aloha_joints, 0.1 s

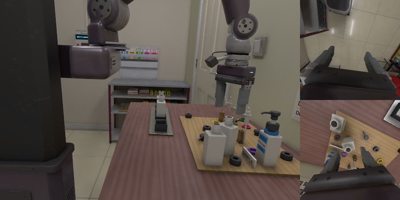R joints 102 46 -2 114 1 22 -43, -18 -564 160, 1 0 -100, 86 51 1, 64. L joints 9 26 6 107 0 40 -9, 441 244 274, 0 0 -100, 0 100 0, 94. Torso joints 841. Base. Camera -554 -312 310, 97 -2 -25, -1 -100 4
[0.150, 0.459, 0.112, 1.872, 0.002, 0.700, -0.151, 1.00, 1.780, 0.807, -0.030, 1.987, 0.015, 0.380, -0.756, 0.68, 0.841, 0.000, 0.000, 0.000]

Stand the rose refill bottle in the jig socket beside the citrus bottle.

[0.151, 0.460, 0.112, 1.873, 0.001, 0.699, -0.151, 1.00, 1.791, 0.828, -0.025, 1.970, 0.012, 0.365, -0.773, 0.68, 0.841, 0.000, 0.000, 0.000]
